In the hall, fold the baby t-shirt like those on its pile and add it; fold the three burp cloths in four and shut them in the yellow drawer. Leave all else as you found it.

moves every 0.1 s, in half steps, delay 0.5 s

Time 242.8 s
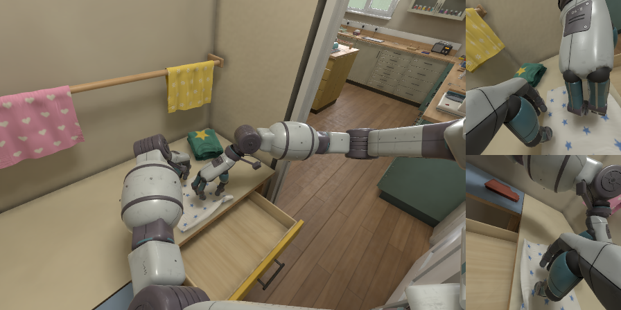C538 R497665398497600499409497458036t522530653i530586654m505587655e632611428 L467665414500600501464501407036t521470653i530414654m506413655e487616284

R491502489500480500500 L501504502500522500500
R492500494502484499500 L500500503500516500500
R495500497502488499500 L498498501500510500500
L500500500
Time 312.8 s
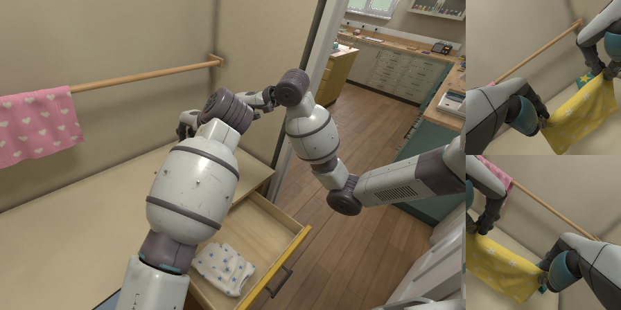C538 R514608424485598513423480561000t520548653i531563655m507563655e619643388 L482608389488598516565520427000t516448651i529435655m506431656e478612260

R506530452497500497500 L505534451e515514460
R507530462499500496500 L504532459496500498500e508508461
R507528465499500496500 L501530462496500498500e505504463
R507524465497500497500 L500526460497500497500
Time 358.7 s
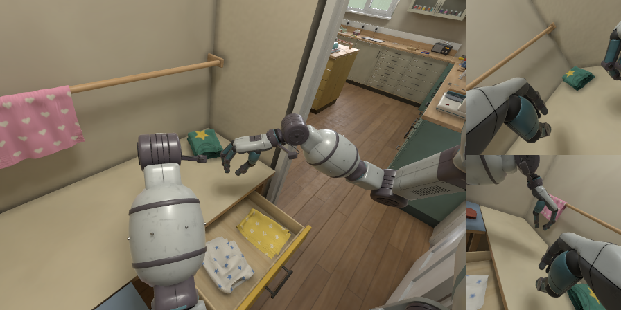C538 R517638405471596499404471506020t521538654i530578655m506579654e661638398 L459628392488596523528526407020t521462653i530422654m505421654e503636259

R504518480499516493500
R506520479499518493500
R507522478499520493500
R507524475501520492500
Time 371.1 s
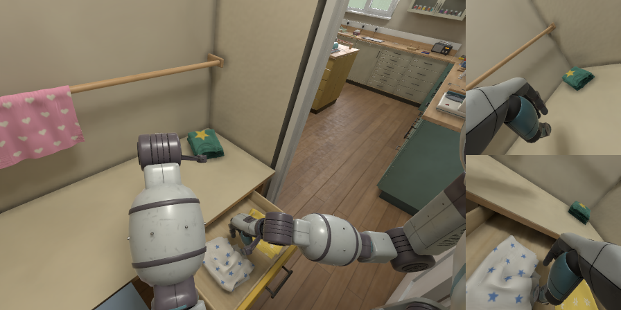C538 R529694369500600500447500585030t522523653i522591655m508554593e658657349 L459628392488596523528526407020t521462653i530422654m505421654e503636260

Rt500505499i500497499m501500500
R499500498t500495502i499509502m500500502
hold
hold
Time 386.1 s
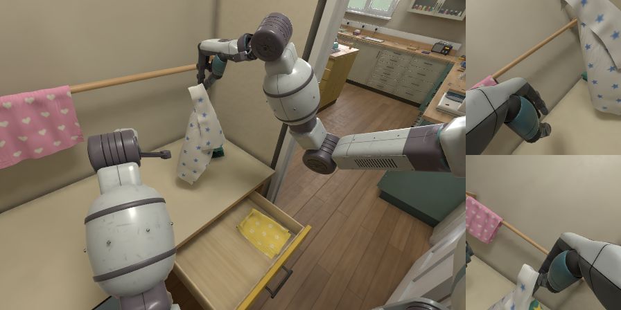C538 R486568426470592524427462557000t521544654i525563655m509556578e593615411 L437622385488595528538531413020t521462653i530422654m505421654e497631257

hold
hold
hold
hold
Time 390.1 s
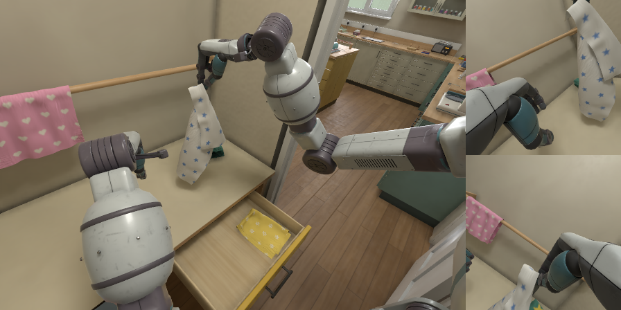C538 R486568426470592524427462557000t521544654i525563655m509556578e593615411 L445623384509594532541526412057t521480654i530403654m505403654e499633257

L537510502508506469500e526516515
L536512505506506468500
L535512504506504468500
L538514504505502469500
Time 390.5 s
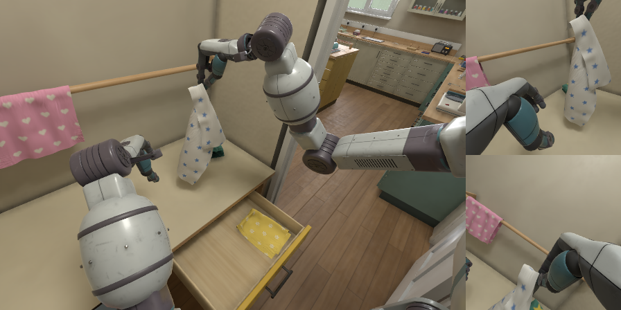C538 R486568426470592524427462557000t521544654i525563655m509556578e593615411 L454624384531588535542521411059t521482654i530402654m505402654e502635258

L538514504506500471500
L538512507508502469500
L538514507508502469500
R500500500 L539516508508502469500
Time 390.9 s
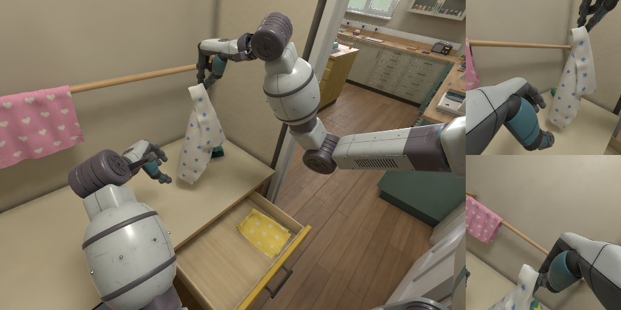C538 R486568426470592524427462557000t521544654i525563655m509556578e593615410 L462626385552577538542516411059t521482654i530402654m505402654e507638260

L540516513508502469500
L543516518506502468500
L544514526506502471500e530514511
L543514528506502471500e517510495
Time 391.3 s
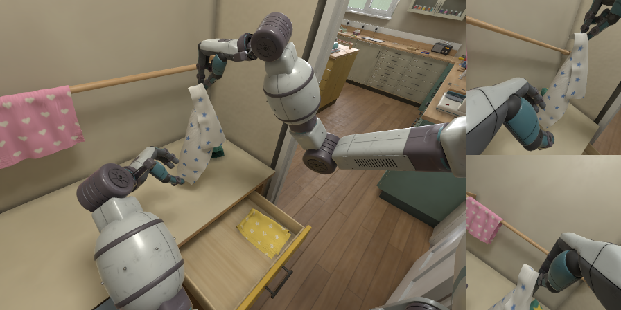C538 R486568425470592524427462557000t521544654i525563655m509556578e593615410 L471628386568561541544510411059t521482654i530402654m505402654e514643262

L546516534508500472500e505504485
L544514538507500475500e509506492
L541508538507500478500e510504502
L539508535505500482500e506502500
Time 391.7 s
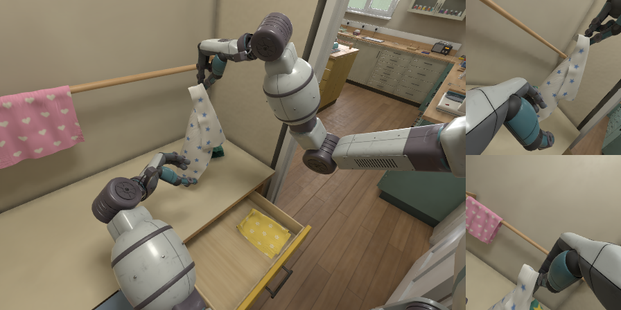C538 R486568426470592524427462557000t521544654i525563655m509556578e593615410 L481631390580543543545505411059t521482654i530402654m505402654e522647265

L529508530504500486500e500500497
L521506521502500490500e499500498
L512504511e502502499
L503498503502498499500e502500499
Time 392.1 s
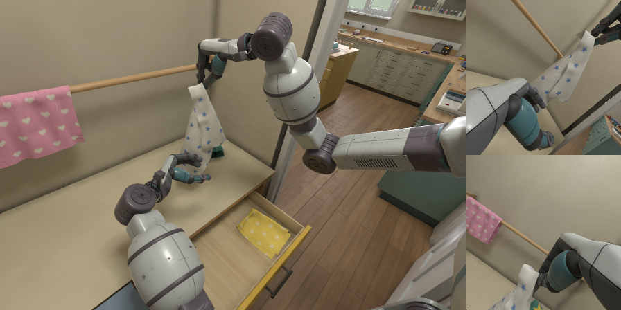C538 R486568425470593524427462557000t521544654i525563655m509556578e593615410 L490633398586525544545501411059t521482654i530402654m505402654e523648264

hold
L500500500
hold
hold
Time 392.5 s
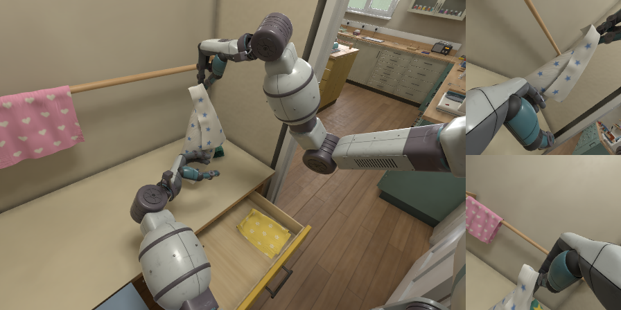C538 R486568426470593524427462557000t521544654i525563655m509556578e593615411 L496634403588518544545499411059t521482654i530402654m505402654e523648264

hold
hold
hold
hold
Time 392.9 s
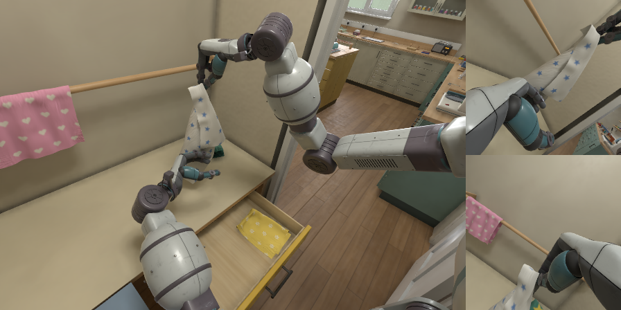C538 R486568425470593524427462557000t521544654i525563655m509556578e593615410 L495633403588517545545500411059t521482654i530402654m505402654e524647263

hold
hold
hold
hold
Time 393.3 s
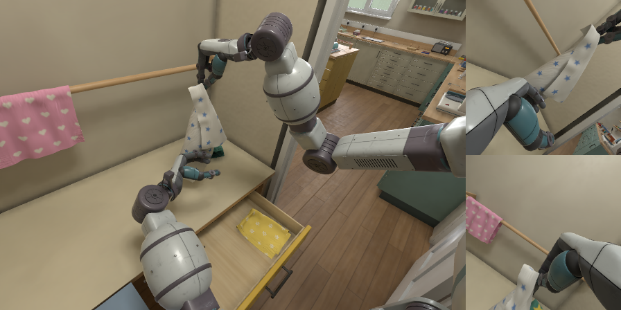C538 R486568426470592524427462557000t521544654i525563655m509556578e593615410 L495633403588517545546500411059t521482654i530402654m505402654e524647263

hold
hold
hold
hold
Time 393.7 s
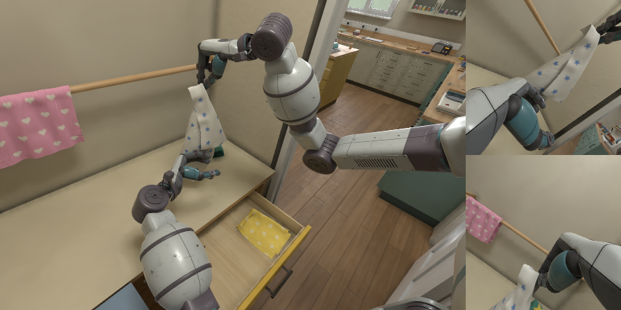C538 R486568426470592524427462557000t521544654i525563655m509556578e593615410 L495633403588517545546500411059t521482654i530402654m505402654e524647263

hold
hold
hold
hold
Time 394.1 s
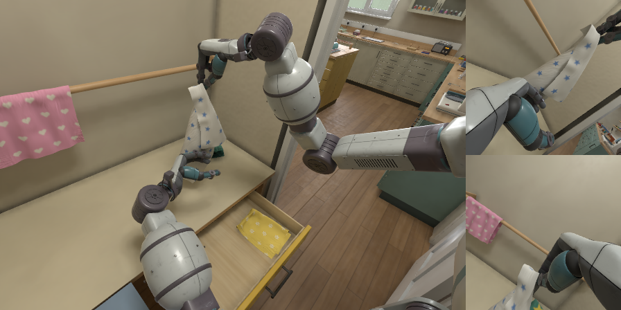C538 R486568426470592524427462557000t521544654i525563655m509556578e593615410 L495633403588517545546500411059t521482654i530402654m505402654e524647263

hold
L497500503
L495500507
L494500511
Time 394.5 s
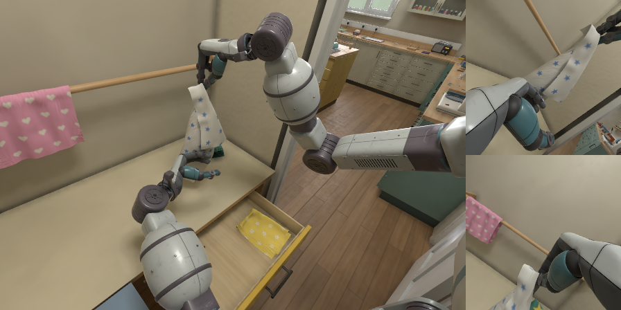C538 R486568426470592524427462557000t521544654i525563655m509556578e593615410 L495633403588517545546500411059t521482654i530402654m505402654e524647263

L493502514
L492502518
L490500522
L489500523e483490517
L489500523e475486511
L487502522500500500500e473486508
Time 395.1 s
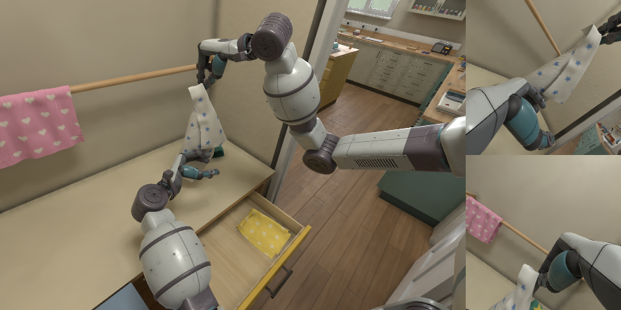C538 R486568425470592524427462557000t521544654i525563655m509556578e593615410 L494633404588517545545500411059t521482654i530402654m505402654e523647266

L487500522e475486511
L489502523e483488514
L490500522
L490500519
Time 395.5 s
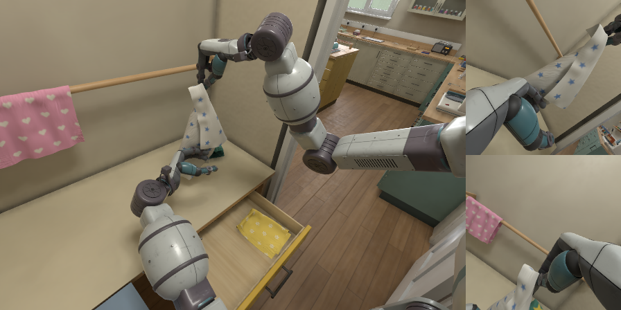C538 R486568426470592524427462557000t521544654i525563655m509556578e593615410 L492633409588517545545500411059t521482654i530402654m505402654e519645269

L492502515
L494500511
L497498508
L498500504
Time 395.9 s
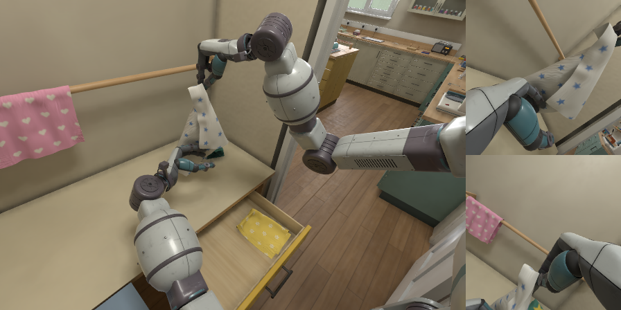C538 R486567425470592524427462557000t521544654i525563655m509556578e593615411 L490634414588517544545500411059t521482654i530402654m505402654e515642272

hold
hold
hold
hold
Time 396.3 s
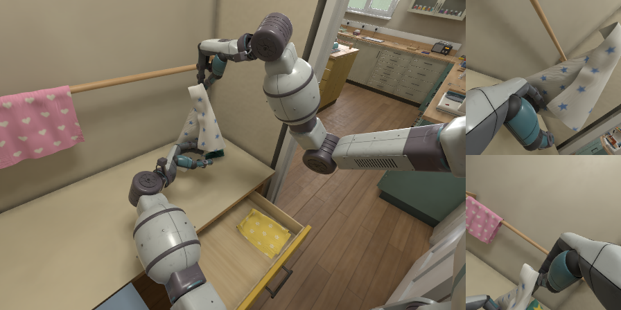C538 R486568426470592524427462557000t521544654i525563655m509556578e593615410 L488634417588517544545500411059t521482654i530402654m505402654e514641275

hold
hold
hold
hold
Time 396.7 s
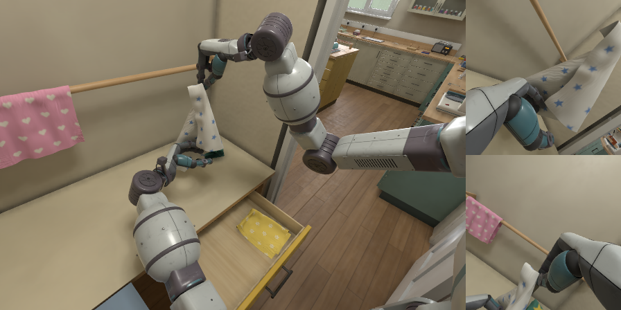C538 R486568426470592524427462557000t521544654i525563655m509556578e593615410 L488634417588517545545500411059t521482654i530402654m505402654e514641275

hold
hold
hold
hold
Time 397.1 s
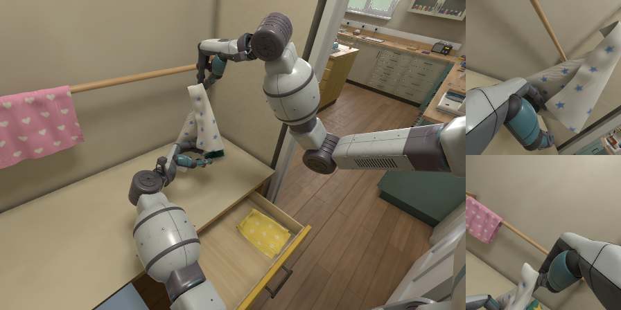C538 R486568426470592524427462557000t521544654i525563655m509556578e593615410 L488634417588517545545500411059t521482654i530402654m505402654e514641275

hold
hold
hold
hold
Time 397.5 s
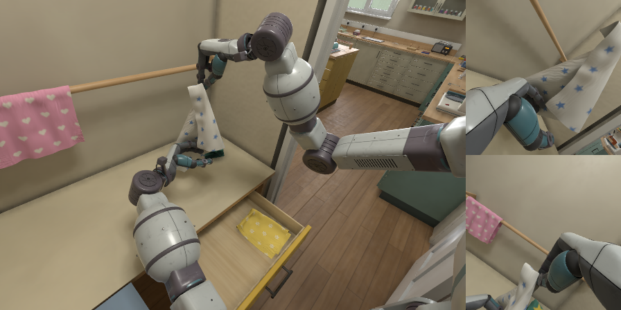C538 R486568426470592524427462557000t521544654i525563655m509556578e593615410 L488634417588517545545500411059t521482654i530402654m505402654e514641275

L497498500500502500500t500495500i500502500m501503500
L496496498500506500500i500505500m501505500
L495494497500510500500m500505500
L493494495500512500500t500497499i500501500m500501500
L492490494500514500500t501489498i500505499m500502499
L492486494500516500500t500499500i500501500m500501500
L495484497500514500500t500494500i500505500m500503500
L496480498500510500500t499505501i500499501m500500501
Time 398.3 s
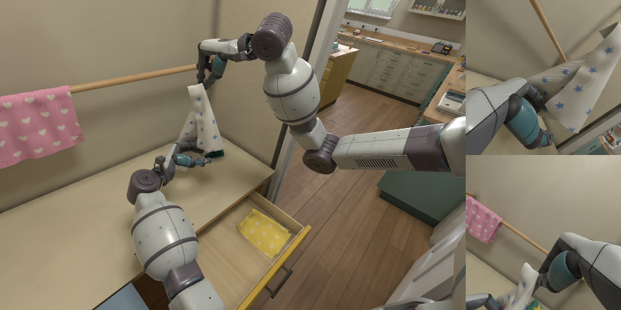C538 R486568425470592524427462557000t521544654i525563655m509556578e593615410 L488633417590517541542500409050t521477654i530406654m506407654e513639277

L496482498
L496478498500504500500t500505500m500499500
L499476498
L500476500500502500500
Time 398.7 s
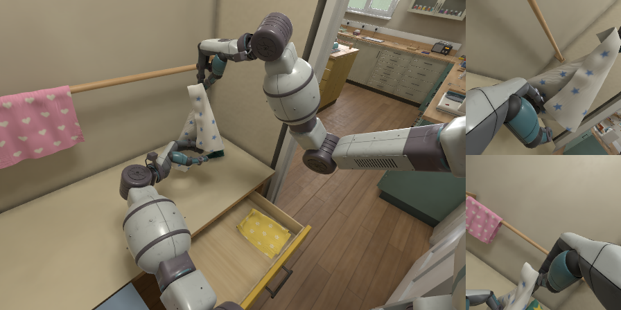C538 R486568426470592524427462557000t521544654i525563655m509556578e593615410 L486630415593517532532500405043t522472653i530409654m506408654e508636280

L500478500
L498478501500502500500
L498482501
L498488501500502500500
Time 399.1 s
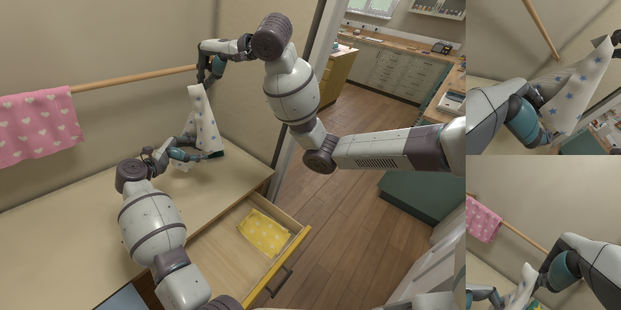C538 R486568425470592524427462557000t521544654i525563655m509556578e593615410 L486626415594517529529500404047t521476653i530408655m506408654e506634282

L500494500
hold
hold
hold
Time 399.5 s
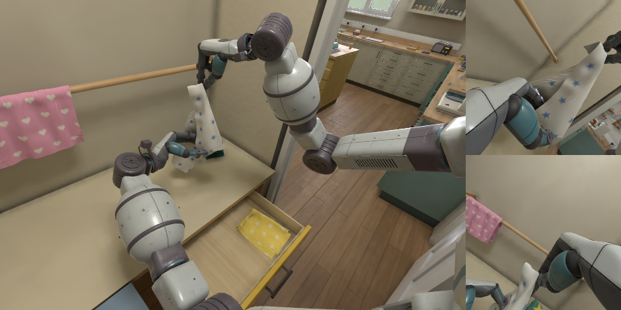C538 R486568426470592524427462557000t521544654i525563655m509556578e593615410 L486622415595517528528500404048t521476653i530408655m506408654e504632282

hold
hold
hold
hold
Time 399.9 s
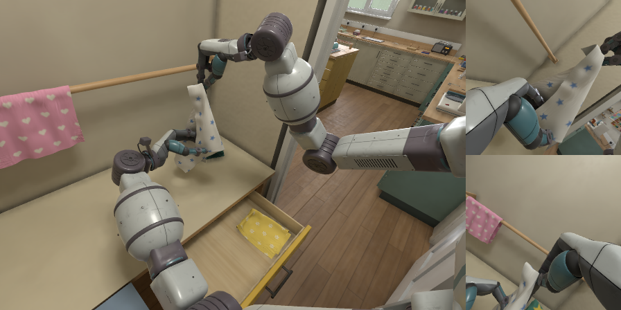C538 R486568426470592524427462557000t521544654i525563655m509556578e593615410 L486621415595517527527500404048t521476653i530408655m506408654e504632282

hold
hold
hold
hold
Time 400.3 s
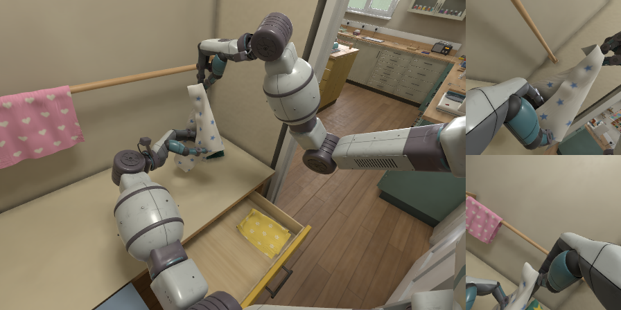C538 R486568426470592524427462557000t521544654i525563655m509556578e593615410 L486621415595517527527500404048t521476653i530408655m506408654e504632282

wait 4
Lt500497500i500504500m500503500
L499500498t500495500i500505500m500505500
Li500506500
Lt500496500i500506500m500505500
Lt500497500i500506500m500505500
Lt500497500i500506500m500505500
Lt500496500i500506500m500505500
Lt500496500i500506500m500505500
Lt500496500i500506500m500505500
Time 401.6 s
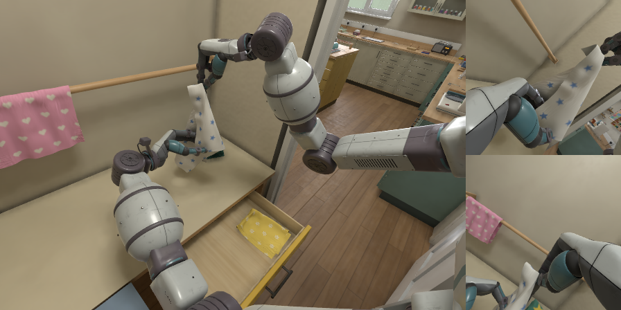C538 R486568426470592524427462557000t521544654i525563655m509556578e593615410 L485621415595517527527500404038t522472653i530414655m506413654e504632282

Lt500496500i500506500m500505500
Lt500496500i500506500m500505500
Lt500496500i500506500m500505500
Lt500496500i500506500m500505500
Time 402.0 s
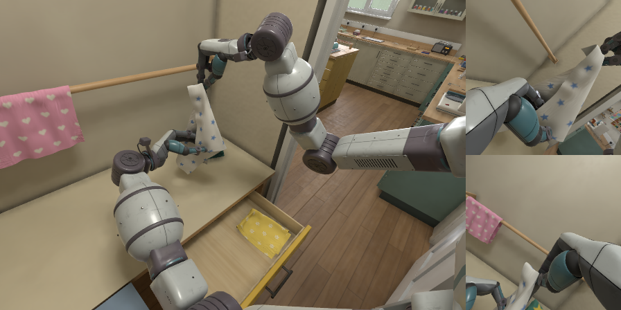C538 R486568426470592524427462557000t521544654i525563655m509556578e593615410 L485621415595517527527500404027t522468653i530421655m506419654e504632282

Lt499495500i500507500m500505500
Lt499495500i500507499m500505500
Lt500495500i500507499m500505500
Lt500495500m500505500
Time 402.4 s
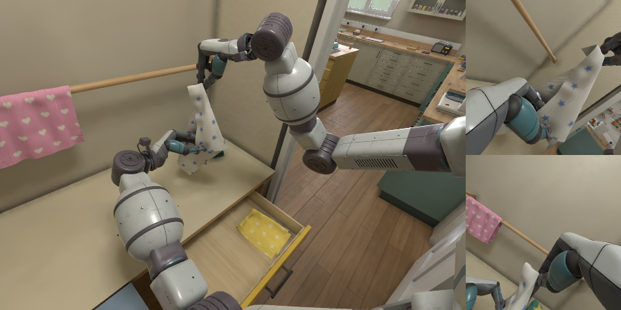C538 R486568426470592524427462557000t521544654i525563655m509556578e593615410 L485621415595517527527500404016t522463653i530429655m506425654e504632282

Lt500495500m500505500
Lt500494500m500505500
Lt500493500m500504500
Lt501493498i500504499m500502499
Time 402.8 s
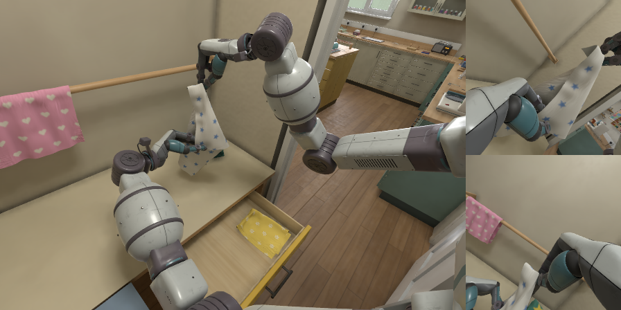C538 R486568426470592524427462557000t521544654i525563655m509556578e593615410 L485621415595517527527500404003t521458653i530437655m506432655e504632282

Lt502477492i499515494m500507496
Lt504464484i498524489m501512493
Lt505459481i498528487m501514493
L500498500
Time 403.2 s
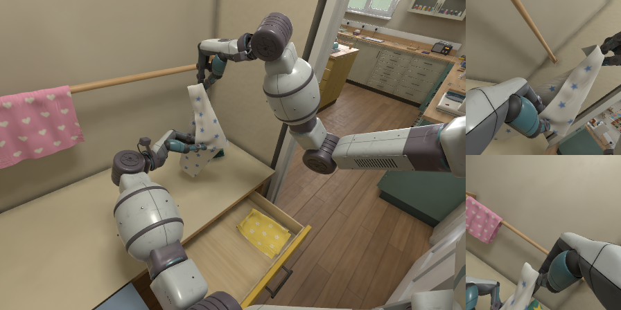C538 R486568426470592524427462557000t521544654i525563655m509556578e593615410 L485621415595517527527500404000t521455654i530437655m506437655e504632282

L499496498t506460481m500511494
L497496497
L497496497
L497496497
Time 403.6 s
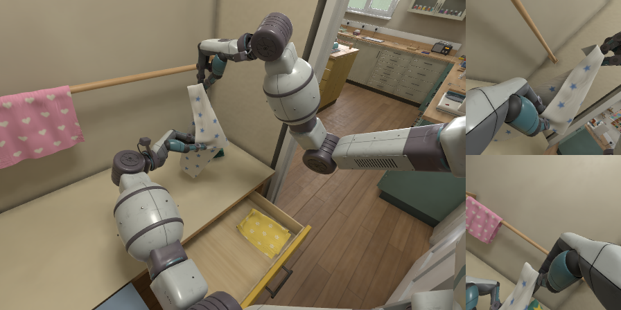C538 R486568426470592524427462557000t521544654i525563655m509556578e593615410 L485621415595517527527500404000t520453654i530438655m506440653e504632282

hold
L499496498
L497496500
L496496498
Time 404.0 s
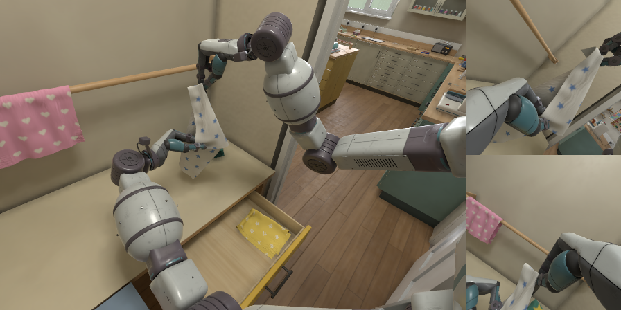C538 R486568426470592524427462557000t521544654i525563655m509556578e593615410 L485620414595517527527500404000t520453654i529440654m510441654e504632282

L497498497
hold
hold
hold
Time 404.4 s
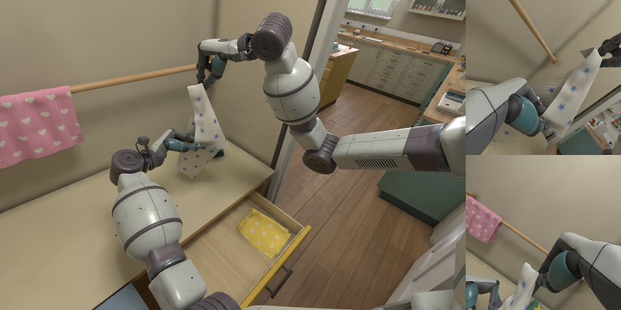C538 R486568426470592524427462557000t521544654i525563655m509556578e593615410 L485619414595517527527500404000t520453654i529440654m510441654e503632282

hold
hold
hold
hold
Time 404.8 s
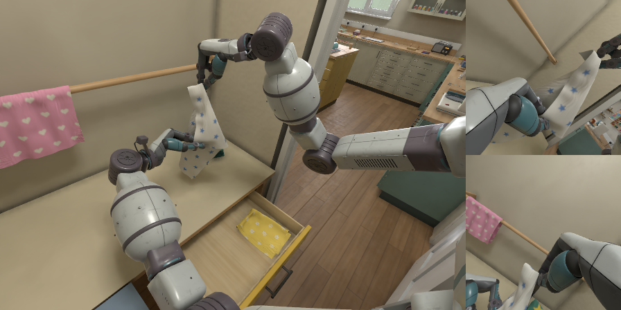C538 R486568426470592524427462557000t521544654i525563655m509556578e593615410 L484619413595517527527500404000t520453654i529440654m510441653e503632282

hold
hold
hold
hold
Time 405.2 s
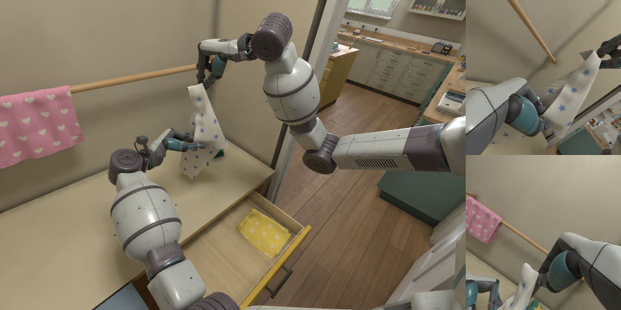C538 R486568426470592524427462557000t521544654i525563655m509556578e593615410 L484619414595517527527500404000t520453654i529440654m510441653e503632282

hold
hold
L497498497498498504500
R501500502 L495496494497498508500
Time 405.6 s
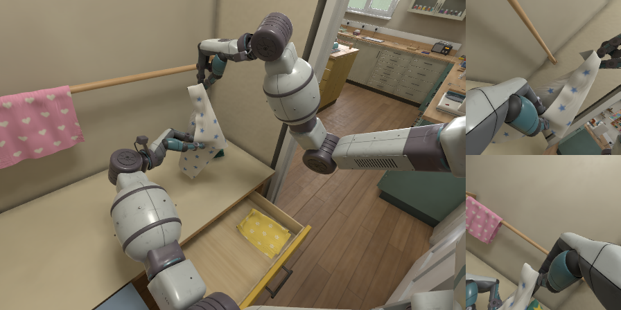C538 R486568426470592524427462557000t521544654i525563655m509556578e593615410 L484619414595517527527500404000t520453654i529440654m510441653e503632282

R500500503 L489492491498496513500
R501500504499500498500 L488492489496494517500
R501500507 L485490486494492521500
R499498508 L483488486493490522500
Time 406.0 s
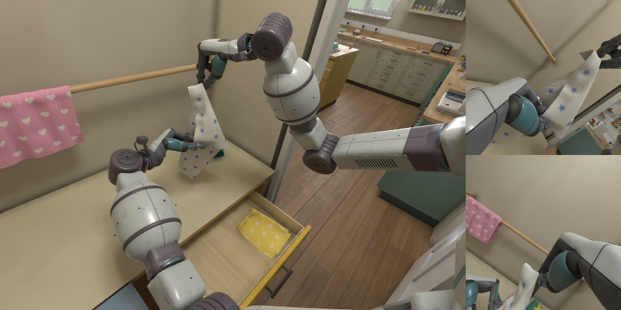C538 R486568426470592524427462557000t521544654i525563655m509556578e593615410 L484619414595517527528500404000t520453654i529440654m510441653e503632281

R499500508 L478484484491490526500
R499502508 L478482484492490531500
R499502511499500498500 L476478484492488533500
R498502513 L476480484489488533500
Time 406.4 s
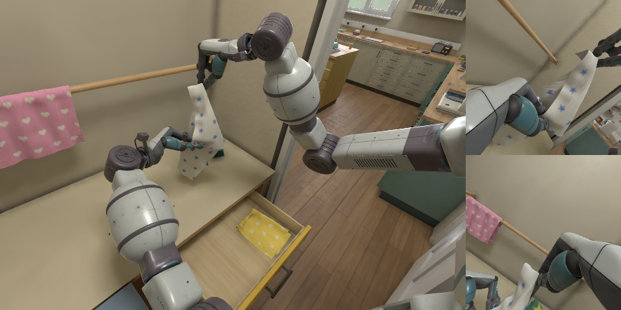C538 R486568426471593523427463557000t521544654i525563655m509556578e593615411 L482618412591527530531500405000t520453654i529440654m510441653e500630277

R498500513 L476478484489488533500
R499502511 L477478489492488531500
R499502508 L486488493495492518500
hold
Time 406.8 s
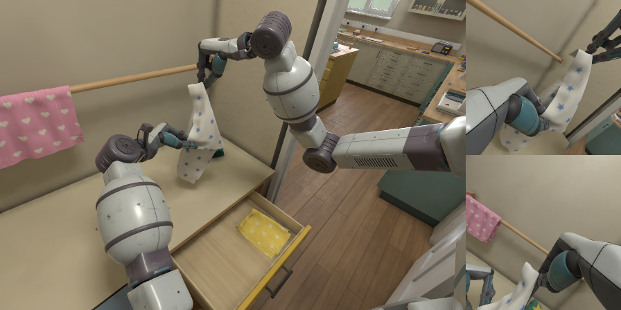C538 R486568428471593523427463557000t521544654i525563655m509556578e593614411 L477615409581547534538502407000t520453654i529440654m510441653e494627270

hold
hold
hold
Le509508508
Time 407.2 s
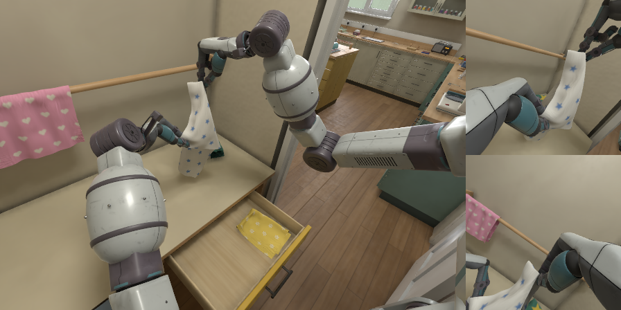C538 R485568431472593523426464557000t521544654i525563655m509556578e594614412 L471612406566566537545505411000t520453654i529440654m510441653e488622265

Le527522524
L500500500e540532537
Le545532543
R500500500 L501500502500500503500e545530546
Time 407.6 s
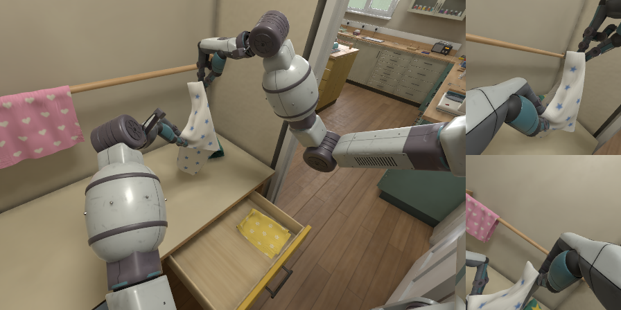C538 R485568431472593523427464557000t521544654i525563655m509556578e594614412 L471612406565567537545505411000t520453654i529440654m510441653e488622265

Le545526548
L500502500e541522544
Le524510527
hold
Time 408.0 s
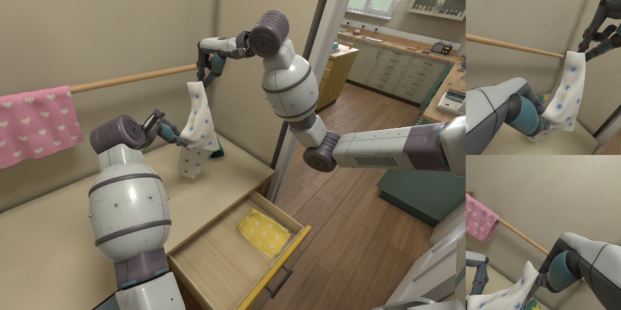C538 R485568431472593523427464557000t521544654i525563655m509556578e594614412 L471611406565566537545505411000t520453654i529440654m510441653e495628272

hold
hold
R498502507499500498500 L489490496495496510500
R498502513 L478478493493492519500
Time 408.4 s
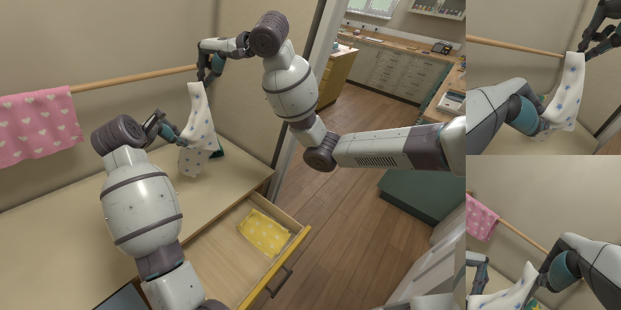C538 R485568431472593523427464557000t521544654i525563655m509556578e593614412 L471612406565567537545505411000t520453654i529440654m510441653e503632280

R496502517499500498500 L472470492491490524500
R496504517 L471474494490488525500
R495504518499500498500 L470472497490488525500
R495504518 L469468498490490525500
